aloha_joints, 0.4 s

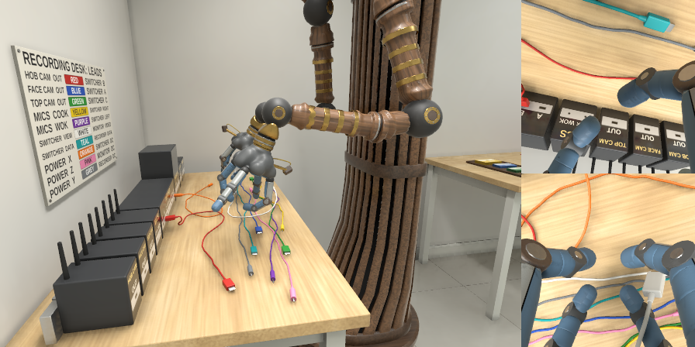R joints -39 -15 2 115 -24 -79 -173, 501 -80 127, 52 -13 -84, -76 -52 -39, 45, tips 0 -31 179, 32 0 179, 0 33 179, -32 0 179. L joints -35 -24 36 120 12 -75 -26, 505 327 130, 42 0 -91, -78 50 -37, 33, tips 0 26 163, 143 0 160, 0 -26 163, -144 0 159. Torso joints 600. Base. Camera 556 1164 436, -14 -96 -25, -99 15 -3
[-0.613, -0.419, 0.621, 2.095, 0.208, -1.305, -0.447, 0.17, 0.000, 0.026, 0.163, 0.143, 0.000, 0.160, 0.000, -0.026, 0.163, -0.144, 0.000, 0.159, -0.680, -0.267, 0.043, 2.011, -0.427, -1.378, -3.011, 0.23, 0.000, -0.031, 0.179, 0.032, 0.000, 0.179, 0.000, 0.033, 0.179, -0.032, 0.000, 0.179, 0.600, 0.000, 0.000, 0.000]

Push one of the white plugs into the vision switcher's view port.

[-0.613, -0.419, 0.621, 2.096, 0.208, -1.306, -0.447, 0.17, 0.000, 0.026, 0.163, 0.147, 0.000, 0.156, 0.000, -0.026, 0.163, -0.146, 0.000, 0.158, -0.702, -0.263, 0.058, 2.023, -0.427, -1.400, -3.010, 0.22, 0.000, -0.032, 0.179, 0.032, 0.000, 0.179, 0.000, 0.032, 0.179, -0.032, 0.000, 0.178, 0.599, 0.000, 0.000, 0.000]
